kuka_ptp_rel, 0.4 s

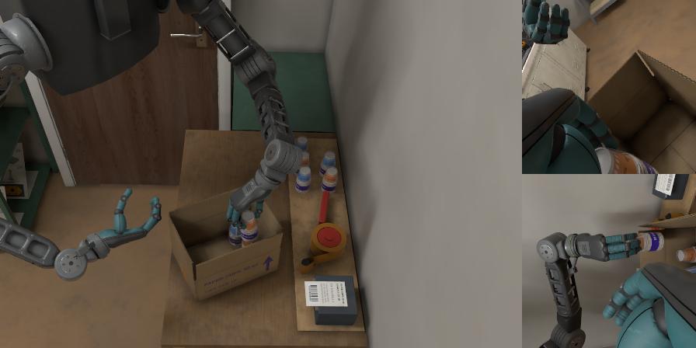R joints -13 49 -27 102 145 -63 11, 299 -134 384, -41 79 45, 65 60 -47, 53, tips 15 13 124, 21 81 126, 4 81 125, -12 81 122. L joints 31 23 -45 87 68 -84 -82, 464 70 267, 13 2 -99, 47 88 8, 36, tips 15 -20 124, 21 -70 126, 4 -72 125, -12 -65 122. Torso joints 694. Base. Camera 1010 -547 1398, -42 50 -76, 74 68 5

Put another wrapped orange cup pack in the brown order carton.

R: GRIP(52.8)
L: PTP_REL {A1 -2.07, A2 -5.77, A3 -2.50, A4 -18.26, A5 -1.73, A6 10.11, A7 -12.70}
L: GRIP(21.0)
